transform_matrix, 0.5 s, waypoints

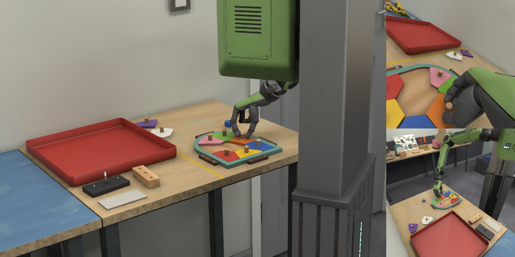R 294 -469 31, 7 22 -97, 100 -8 5, 16, tips 15 31 124, 24 62 125, 6 62 125, -10 40 66. Base. Camera -421 1236 727, 43 -83 -34, -89 -45 -4
matrix: 0.068 0.995 0.066 0.294 0.972 -0.081 0.219 -0.469 0.224 0.049 -0.973 0.031; gripper: 0.016; thumb: 0.015 0.031 0.124; index: 0.024 0.062 0.125; middle: 0.006 0.062 0.125; ring: -0.010 0.040 0.066
base: 0.000 0.000 0.000

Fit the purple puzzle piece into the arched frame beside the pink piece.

matrix: 0.090 0.996 -0.027 0.305 0.929 -0.074 0.364 -0.476 0.360 -0.058 -0.931 0.062; gripper: 0.023; thumb: 0.015 0.027 0.124; index: 0.024 0.066 0.125; middle: 0.006 0.065 0.125; ring: -0.010 0.040 0.065
